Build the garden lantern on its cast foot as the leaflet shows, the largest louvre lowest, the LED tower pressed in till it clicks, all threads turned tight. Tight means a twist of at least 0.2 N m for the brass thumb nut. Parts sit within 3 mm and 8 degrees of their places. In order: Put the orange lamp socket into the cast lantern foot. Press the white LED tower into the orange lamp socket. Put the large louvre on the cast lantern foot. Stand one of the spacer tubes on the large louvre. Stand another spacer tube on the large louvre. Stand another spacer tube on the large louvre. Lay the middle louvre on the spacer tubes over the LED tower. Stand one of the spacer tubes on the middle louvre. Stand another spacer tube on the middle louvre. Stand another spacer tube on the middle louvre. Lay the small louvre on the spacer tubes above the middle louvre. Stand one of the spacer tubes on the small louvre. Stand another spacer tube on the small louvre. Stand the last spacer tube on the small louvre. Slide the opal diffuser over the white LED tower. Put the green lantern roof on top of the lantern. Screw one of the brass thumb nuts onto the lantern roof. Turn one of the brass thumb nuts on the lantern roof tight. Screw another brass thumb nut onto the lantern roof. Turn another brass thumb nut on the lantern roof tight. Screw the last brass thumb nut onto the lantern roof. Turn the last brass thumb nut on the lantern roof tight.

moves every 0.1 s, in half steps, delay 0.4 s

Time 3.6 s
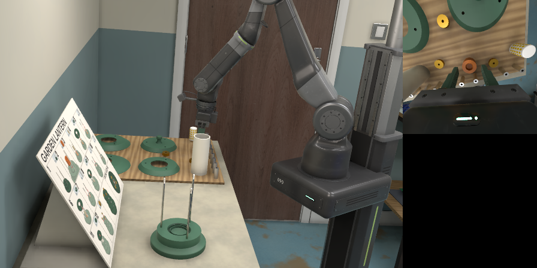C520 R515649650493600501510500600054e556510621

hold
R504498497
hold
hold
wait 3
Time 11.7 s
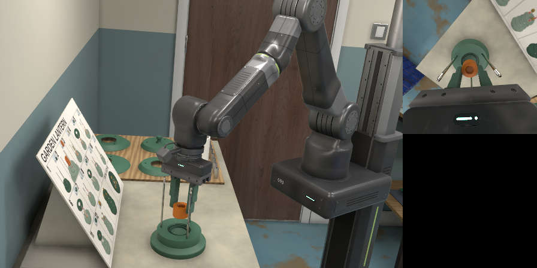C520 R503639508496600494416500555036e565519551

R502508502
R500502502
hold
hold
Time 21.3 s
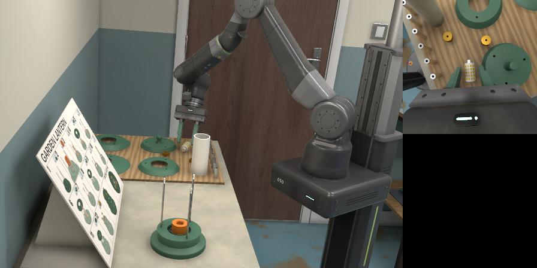C520 R503653656489589455403500524040e548524643

hold
R502498498500500500460
hold
hold
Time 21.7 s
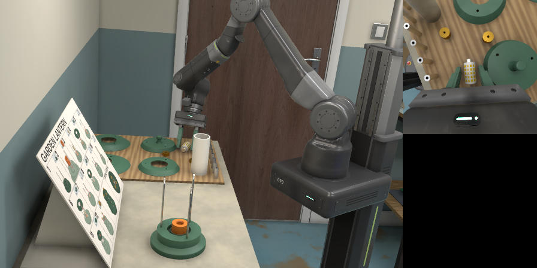C520 R503657656489588455403500524040e545527644

hold
hold
hold
hold
hold
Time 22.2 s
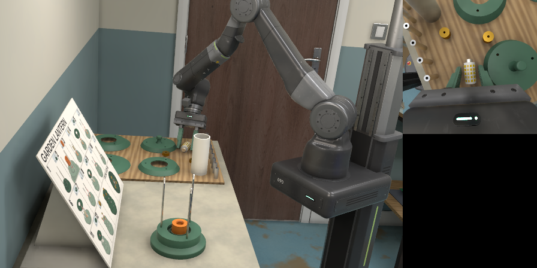C520 R503657655489588455403500524028e545527644

R502478500
R502458500502500500500
R502448498516504498500
R503454495531510491500
R507464493546516485500
R509474495557520479500
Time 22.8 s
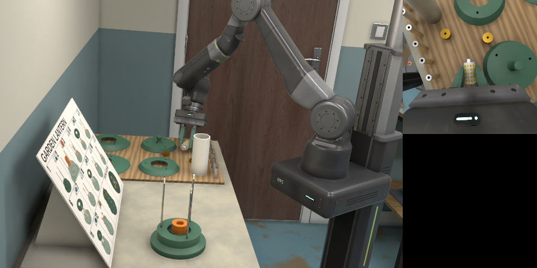C520 R503654656489589455403500524024e546526644

R509480493561522476500
R509484493561522476500
R509488493560520472500
R511492492560520468500
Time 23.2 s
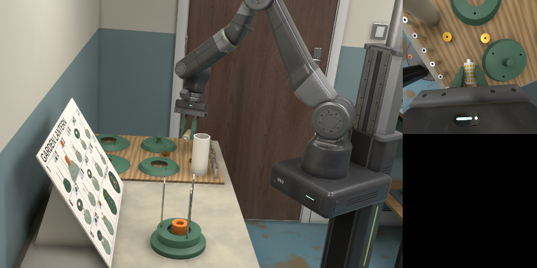C520 R504646655494598480405501533024e552516632

R513494492560522466500
R515496490558522467500
R514500488555520463500
R514504486553520461500
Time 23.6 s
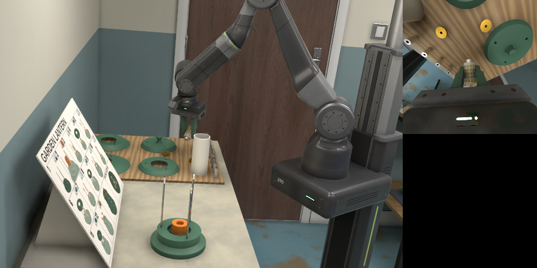C520 R505642653514596524412501548024e550514616

R514514486547520462500
R514524488537518466500
R511530492521512479500
R506532497509504493500
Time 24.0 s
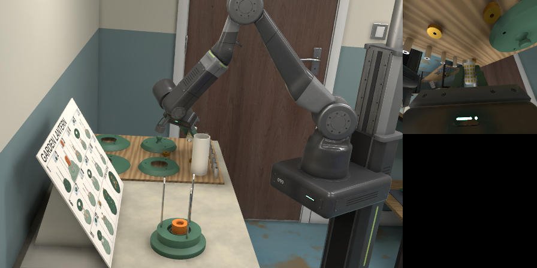C520 R508642651543571556421500561024e537524606

R504528499
R504522499
R502516500
R502510500
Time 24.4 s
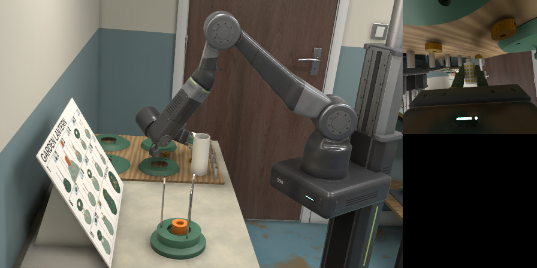C520 R510647649561547564428500569024e523542600

R502504500
R504500499500500500515
hold
hold
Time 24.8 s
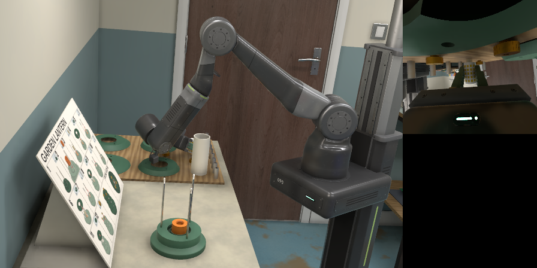C520 R510652649561547564428500569024e520546600

hold
hold
hold
hold
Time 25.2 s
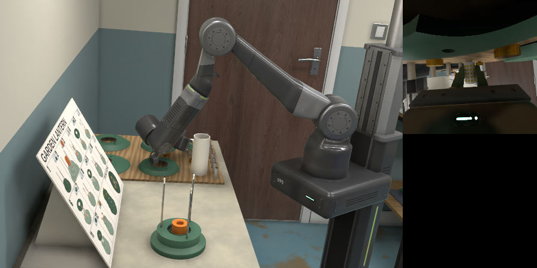C520 R510653649561547564428500569025e520547600

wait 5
R502480500
R502460500
R504448499
R504450499
R502458500
R502468500
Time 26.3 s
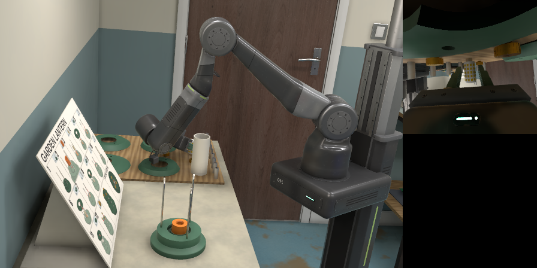C520 R510651649561547564428500569039e520546600

R502482500
hold
hold
hold
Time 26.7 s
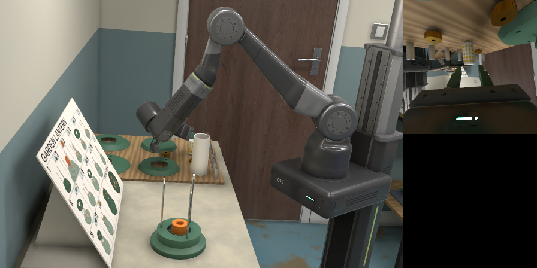C520 R510641649561547564428500569039e525538600

R504500499495506505500
R506502499488512512500
R506502497483518519500
R505504495480524525500
R505504495475532534500
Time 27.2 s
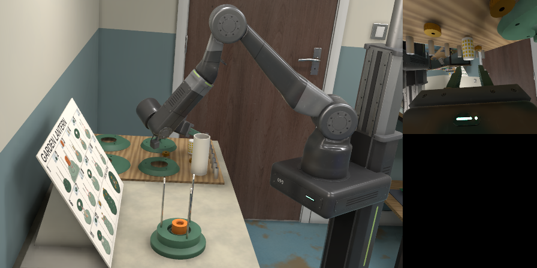C520 R510639649561547564428500569039e526537600

R505504493470540543500
R503504493471542551500
R499504494476542552500
R497502496480542554500
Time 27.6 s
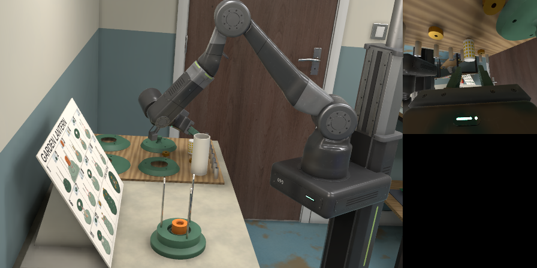C520 R510640648561562550437500578039e530532604

R496500499484542555503
R496498501488540554500
R496496501493536550500
R498496500497526535500
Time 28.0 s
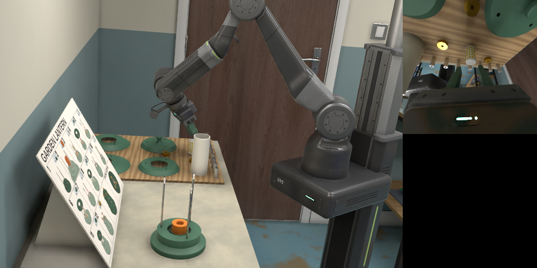C520 R511641647544588518464499593039e541521613

R498498500499514520500
R498500500500508512500
R500498500500506510500
R500498500500506510500
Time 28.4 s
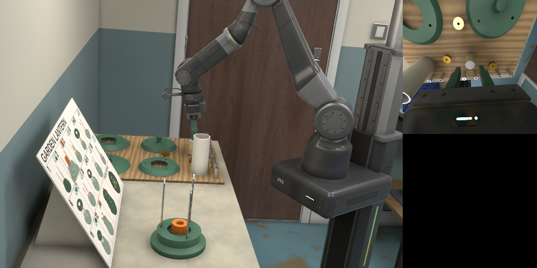C520 R509641647509600501493500600042e554511618

R502498500499506508500
R502498500501504504500
hold
hold
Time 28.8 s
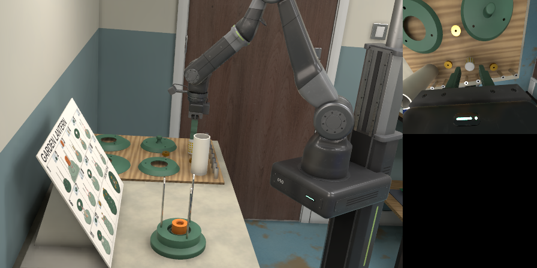C520 R509641648497600500502500600042e558509618

hold
hold
hold
hold
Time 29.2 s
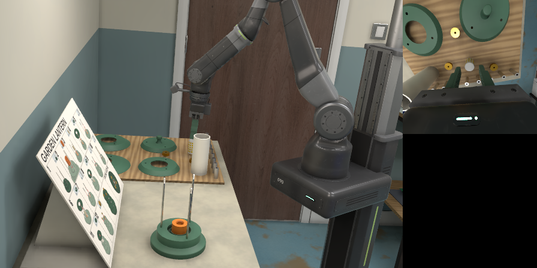C520 R509641648493600500505500600042e559508618

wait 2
R502516498
R502534498
R502536498
R502526498500500502500
R504514497
R504504499
hold
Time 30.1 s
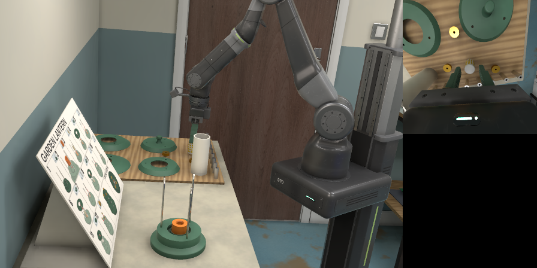C520 R508646648494600500505500600042e556510619

R500498500500500500460
R500498500500500500460
R502500498500500500460
R504500497500500500465
hold
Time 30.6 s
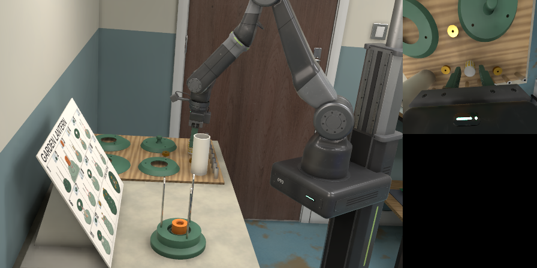C520 R509649648493600500505500600042e554512619

R502500500
hold
hold
hold
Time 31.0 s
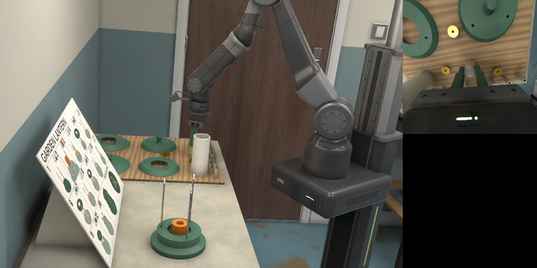C520 R509649647493600500505500600024e553512619

hold
R502460498500496500500
R501420494500490500500
R501392478500482500500
R500384462500478500500
R499386439500476500500
R498398421500476500500
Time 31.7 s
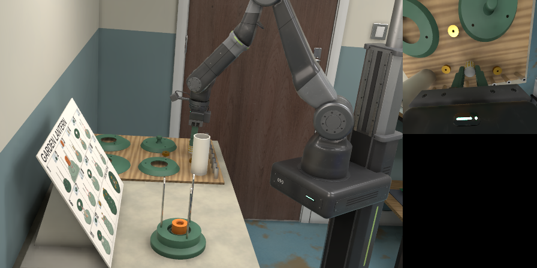C520 R508643647493600500503500600024e560507618

R497414403500476500500
R497428389500476500500
R496444381498476498500
R495456375498476498500
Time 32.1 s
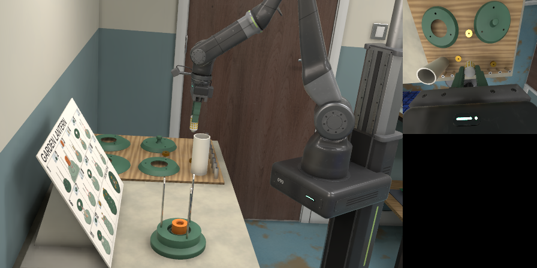C520 R508622640493600499489500599024e574500611

R494466371498476500500
R496474369498476500500
R496480367498476500500
R496486367500476500500
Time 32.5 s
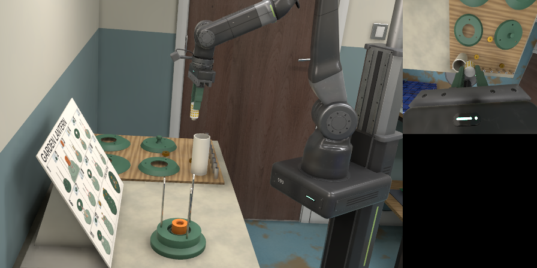C520 R508606617493600499471499596024e587495603

R496492367498476500500
R496498367498476498500
R495502365498476498500
R495504365498476500500
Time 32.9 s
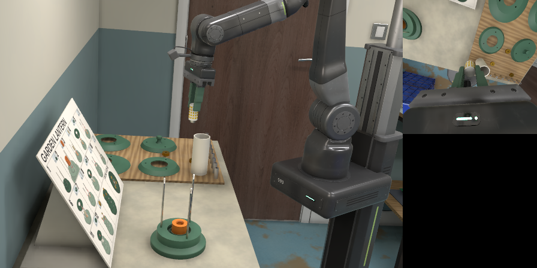C520 R507599589494600497454499589024e590495597

R496506367498476500500
R496510367498476500500
R496514367498476500500
R496518367498476500500
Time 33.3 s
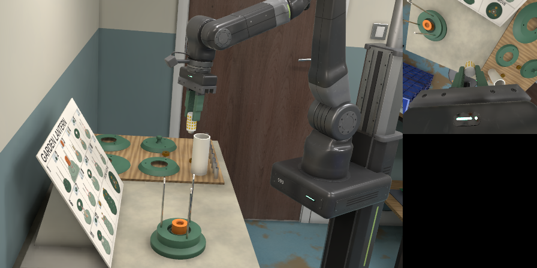C520 R505598560495600496439500579024e586497588

R495522375498476500500
R497530389498480500500
R499552427498486500500
R499576466
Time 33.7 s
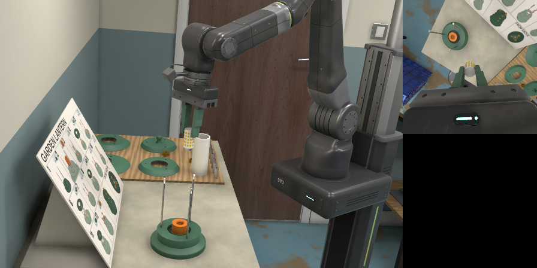C520 R504600532495600495426500567024e580501575

R499592492
R500596500
R500588502
R500576502
